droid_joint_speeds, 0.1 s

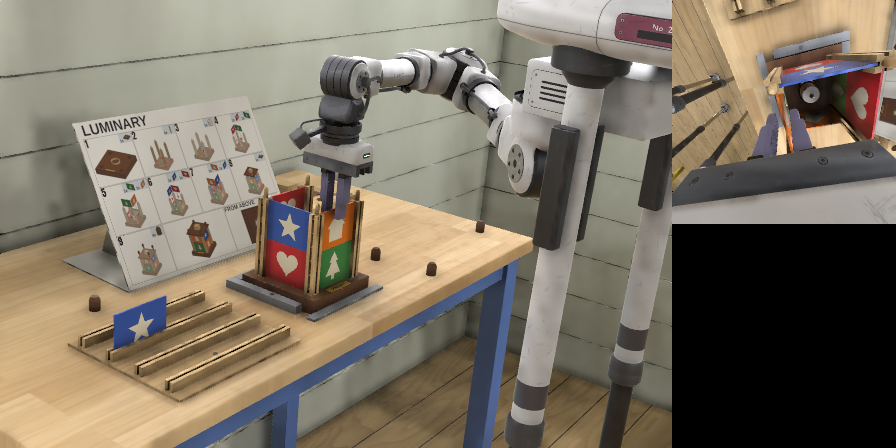R joints 33 100 -75 133 -73 93 4, 515 195 1005, 0 1 -100, 99 13 0, 18. Torso joints 644. Base. Camera -516 1288 1509, 64 -69 -33, -71 -70 7

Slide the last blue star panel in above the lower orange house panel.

[-0.01, 0.22, 0.44, -0.20, 0.45, 0.22, -0.06, 0.73, 0.001, 0.000, 0.000, 0.00]
